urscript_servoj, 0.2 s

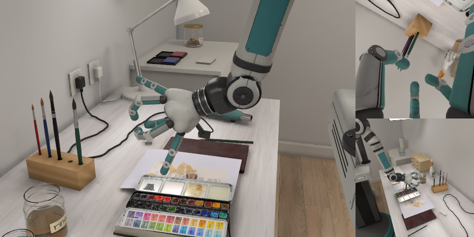R joints -62 43 121 -35 -51 -54, 256 598 182, -2 90 -43, -90 17 40, 40, tips 0 -28 132, 113 -37 129, 16 23 133, -16 22 133, -113 -37 129. Torso joints 723. Camera -465 314 519, 89 24 -38, 26 -97 0
servoj([-1.0755, 0.7577, 2.1067, -0.6056, -0.8936, -0.9423])
rq_move(191)
set_thumb([0.000, -0.028, 0.132])
set_index([0.113, -0.037, 0.129])
set_middle([0.016, 0.023, 0.133])
set_ring([-0.016, 0.022, 0.133])
set_little([-0.113, -0.037, 0.129])
set_torso([0.723])

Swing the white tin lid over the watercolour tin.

servoj([-1.0272, 0.7227, 2.1746, -0.6671, -0.8765, -0.7874])
rq_move(190)
set_thumb([0.000, -0.028, 0.133])
set_index([0.112, -0.036, 0.129])
set_ring([-0.016, 0.023, 0.133])
set_little([-0.112, -0.036, 0.129])
